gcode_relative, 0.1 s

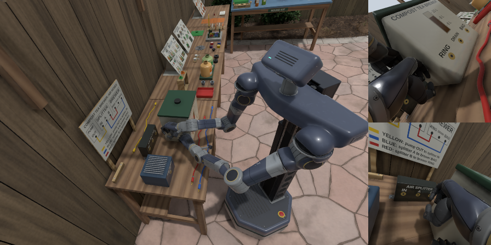R 554 -353 942, 43 -17 -89, 45 -81 37, 6, tips 17 32 107, 18 62 108, 6 44 75, -10 40 66, -21 39 59. L 452 -338 855, 31 -65 -69, 2 74 -68, 4, tips 17 -32 107, 19 -58 106, 6 -43 74, -10 -40 66, -21 -39 60. Base. Camera 596 498 1868, -14 -69 -71, -93 33 -14

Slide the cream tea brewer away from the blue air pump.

T1 G91 G1 X-1.4 Y-3.2 Z-0.3 A0.2 B-0.1 C-0.4 S6.3
T1 M100 (little) -0.5 0.1 1.0
T2 G91 G1 X-1.0 Y-4.0 Z-0.3 A0.0 B0.0 C0.0 S8.4
T2 M100 (index) 0.0 -1.1 0.1
